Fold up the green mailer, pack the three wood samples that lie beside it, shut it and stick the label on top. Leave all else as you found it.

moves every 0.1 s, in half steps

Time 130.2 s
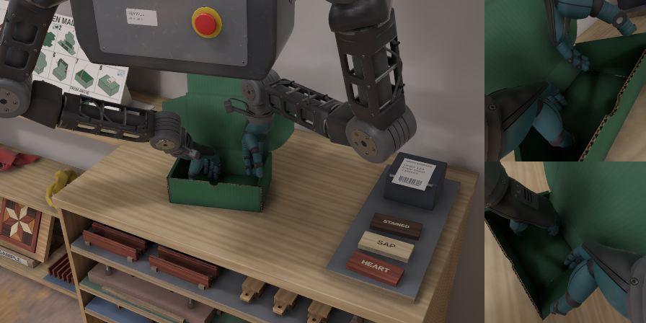C533 R501703559509586449483551584080t515499624i521594626m504595626r491596621e557636493 L467715571500600501441501419062t515492624i521414625m504416624r488413622e374627528

R520524497r493491502
R517528494
R515530492498506496500r493495501
R515534490r493497501
R515538488t499504501r494500500
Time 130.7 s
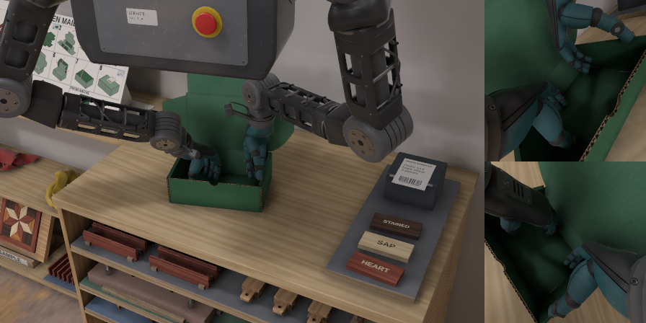C533 R501707561508586449486552584086t516493623i521594626m504595626r486587622e555636494 L467715572500600501441501419062t515493624i521415625m504417624r488413622e374627528

R516536484t499507502r495504500
Rr499502499
R516526482t499514502i500497500m500499499r502502499
R514526482t499516503m500498500r502502499
R512524482
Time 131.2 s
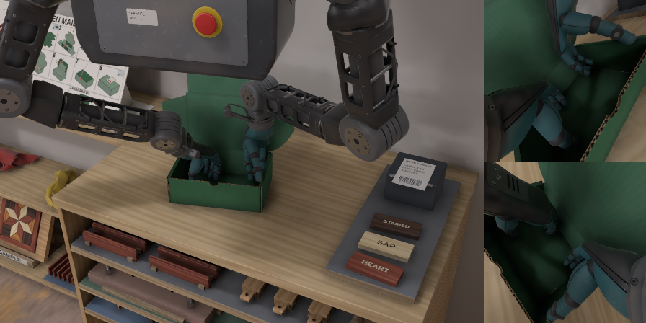C533 R501708561508584447487554583088t517489623i521592626m504593625r487587622e554636495 L468715572500600501441501419062t515493624i521415625m504417624r488413622e374627528

R510524483
Rr500503500
hold
hold
R508510481508496501500 L495508489
R503492479508490501500 L496480486t500498500
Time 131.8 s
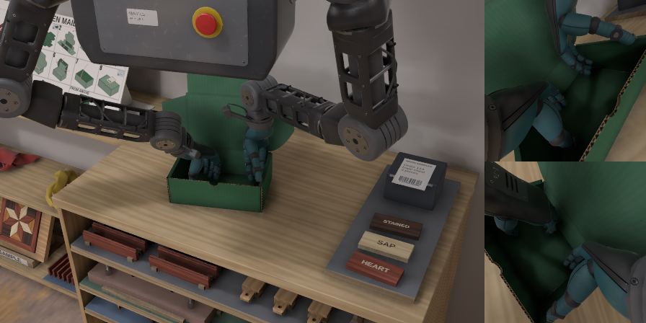C533 R501708561509584446487555583086t517491624i521591626m504593625r488589622e554637495 L467715571500600501441501419062t515492625i521414625m504415625r488413622e374627528

R496476482510488501500t498514502 L498444484
R488466498512492502500 L500410486i500502500m500501500r500501500
R481466507514500502500t499506500i500498500m500499500r500502500 L492412487498502502500r500502500
R479476509518512502500t500505500i500497501m500498500r499500500 L480432488496508502500t500499500i500502500m500501500r500501500
R481482507522522501500t500499499i500498500m500497500r500499500 L463452491494512503500t500496500i500502500m500501500r500504500e451454530
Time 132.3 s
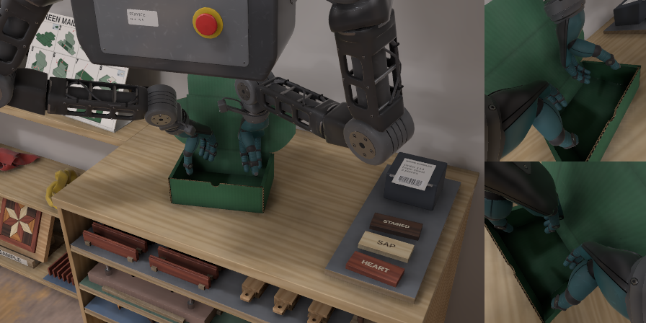C533 R498701560509589455486546588069t515507625i521590626m504592625r487591622e555637492 L465696567498600499439498420061t515491624i521416625m504415625r488414622e365621529

R486484504524524501500m500499500r500498500 L445464493493516505500t500488499i500507500m500503499r500506500
R499482494526524501500t500505500i500495500m500497500 L435472498495518505500t500498500i500502500m500501500
R514478482526526501500t500502500i499500500m500499500r500498500 L433480498495520505500t500488499i500508500m500505500r500505500
R529476472526526501500t500508500i500497500m500496500r500499500e530488438 L432484501495522505500t500499500i500503500
R542476468526526501500t500501500i500500499m500499500r500498500e540482432 L426486505495524505500t500499500i500504500m500505500r500504500
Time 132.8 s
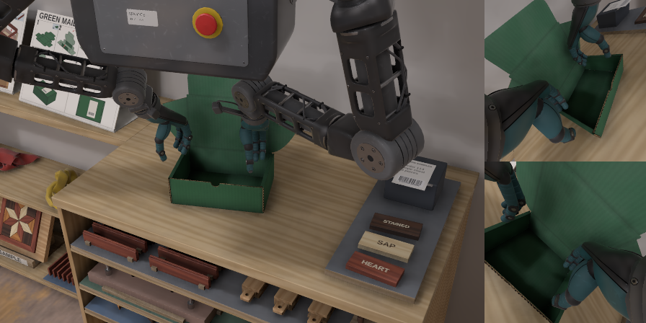C533 R499695558501597477508523597063t515510625i521587626m504589626r487588622e558636478 L448688566493600495427492433043t515480624i521424625m504420625r488422622e350603538

R551478461526526499500t500507500i500495500m500497500e541476424 L421490510495524505500t500501500i500502500m500505500r500504500
R555484457528526498500t500496500i500501500e538470420 L417492511495524505500t500499500i500501500m500501500r500504500
R559492454524524499500t500496499i500501500m500499500e541464424 L421494510495522505500t501488498i500506499m500502499
R562500452516520500500 L433496511497518504500t500498500i500502500m500503500
R565504439508516499500 L459498507498512502500t500492499i500505500m500504500
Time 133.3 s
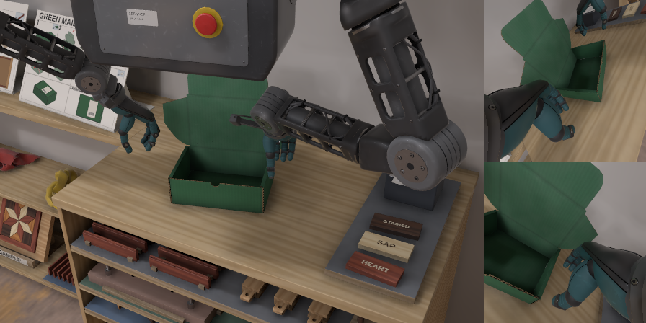C533 R514691547499600499529502596062t515509624i521586625m504586626r487587622e569627458 L427686568487599493415485450033t516475623i521428625m504425625r488426622e342580544

R563506423504514499500t500499500 L482500504t499504501i500499501
R559508412500512500500 L498502500t500495500i500503500m500501500
R555508406500510498500e552432451 Lt500505501i500498500
R553508407500508498500 L500502500
R551508407500508500500
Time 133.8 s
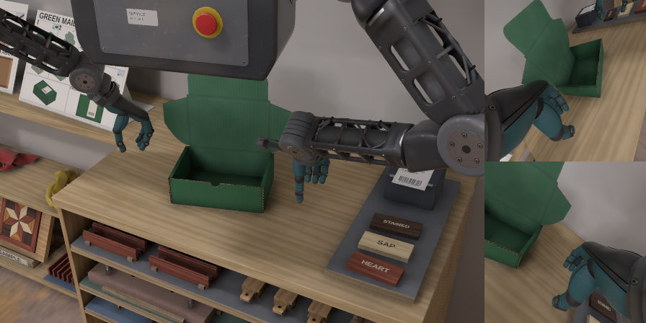C533 R529692523499600500539500592063t515508624i521586625m504586626r487587622e583610444 L425686569487599493414485452034t515477624i521428625m504428625r488426622e341578545

R553508409498510500500
R555510408498510500500
R561512413500510498500
R566514417500510498500e543436505
R569522425500510500500e538448513
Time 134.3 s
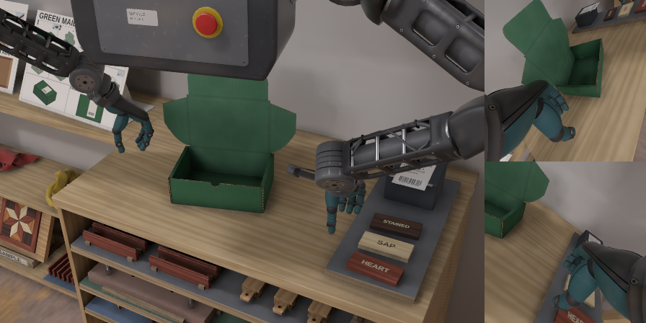C533 R545695499499600500547500588063t515508624i521586625m504586626r487587622e595590439 L425686569487599493414485452036t515479624i521428625m504428625r488426622e341579545

R570536433500510500500
R561542444500508500500
R547536460500506500500
R531522478
R513510490498502498500
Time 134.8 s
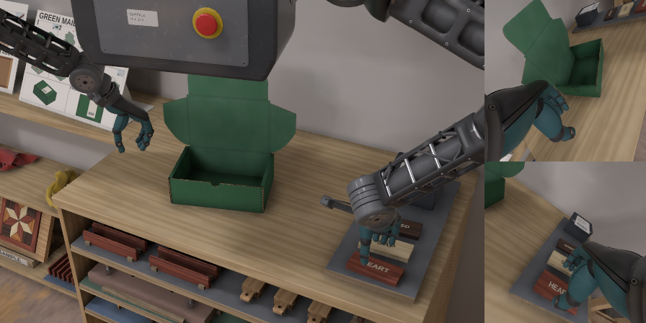C533 R559703486499600501552500585063t515508624i521586625m504586626r487587622e599585441 L425686569487599493414485452036t515479624i521428625m504428625r488426622e341579545

hold
hold
hold
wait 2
R499500504 L502500500
hold
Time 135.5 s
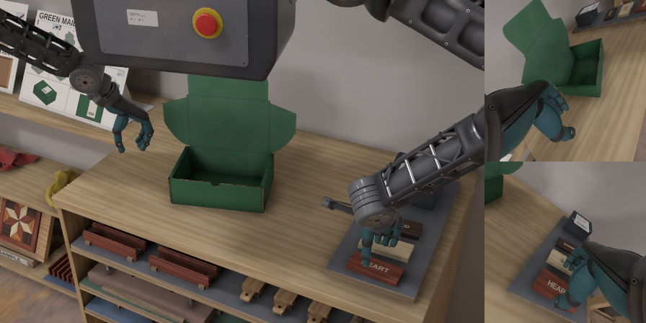C533 R559703486499600500553501585063t515508624i521586625m504586626r487587622e598585441 L425686569487599493414485452036t515479624i521428625m504428625r488426622e341579545

L502500500
hold
hold
R502514498500498500500
R501528496502496500500
R502534498502496500500
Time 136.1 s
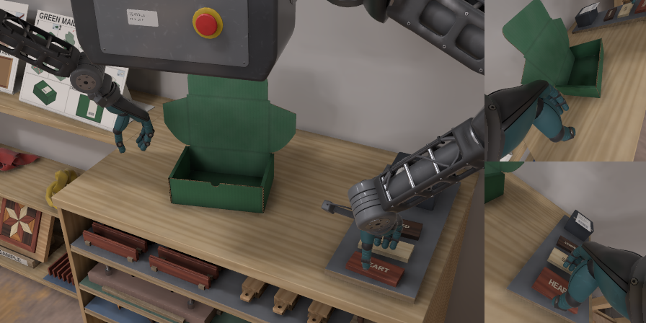C533 R560706486499600500551500586063t515508624i521586625m504586626r487587622e597587440 L425686569487599493414485452036t515479624i521428625m504428625r488426622e341579545

R500534500
R500530500500498498500
R500524498
R500514500
hold
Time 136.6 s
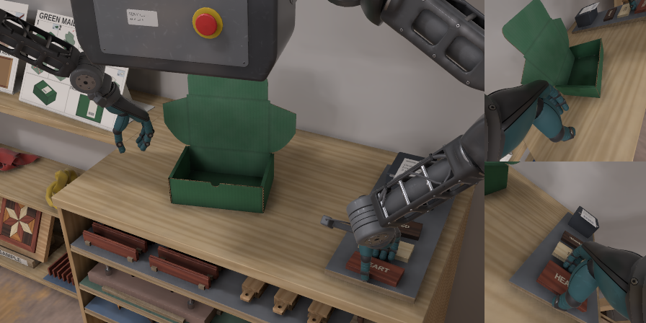C533 R560713485500600501550499587062t515507624i521586625m504584625r487587622e593592438 L425686569487599493414485452036t515479624i521428625m504428625r488426622e341579545

Rt500506500i500494500m500495500r500494500
Rt500503500i500499500m500499500r500493500
Rt500511500i500496500m500498500r500494500
Rt501518499i500493500m500496500r500496500
Rt501521498i500492499m500495499
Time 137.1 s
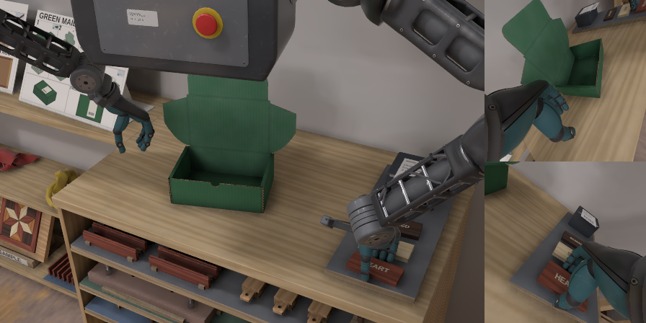C533 R559713485500600500550500587056t515510624i521581626m504581625r487579622e593592438 L425686569487599493414485452036t515479624i521428625m504428625r488426622e341579544

Rt501520498i500491499m500494499r500497500
R502504502500500500500t501516498i500490499m500493500r500495500
Rm500494500r500495500
Rt501517497i500490499m500494499r500497499
R500502500t501518497i500490499
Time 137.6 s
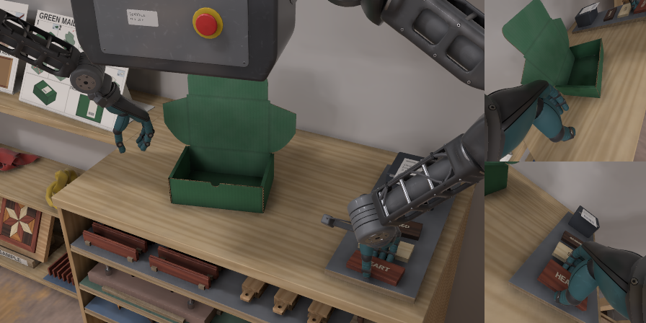C533 R560713486500600500550500587045t515516624i521577625m504577625r487576622e594591438 L425686569487599493414485452036t515479624i521428625m504428625r488426622e341579545

R500484500t501519497
R498460502
R491442509
R476434519
R456436538
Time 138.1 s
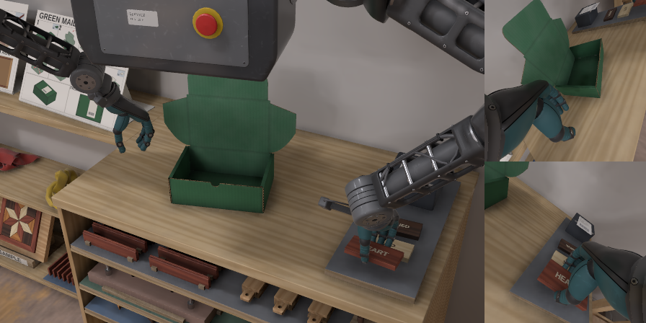C533 R557702488500600500550500587045t515517624i521577626m504577625r487576621e598585440 L425686569487599493414485452036t515479624i521428625m504428625r488426622e341579545

R440444552500498500500
R432460565500494500500
R433474571500492500500e469552494
R438484581500492500500e464562501
R443488588500490502500
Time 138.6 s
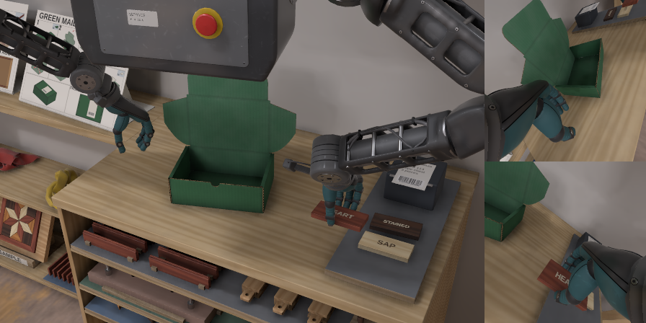C533 R540692506500600500546500589045t515517624i521577626m504577625r487576621e592595439 L425686569487599493414485452036t515479624i521428625m504428625r488426622e341579545

R445492590500490502500
R447494589500490500500
R447494589502490500500
R447494589502490500500
R440496584500492500500e448572547
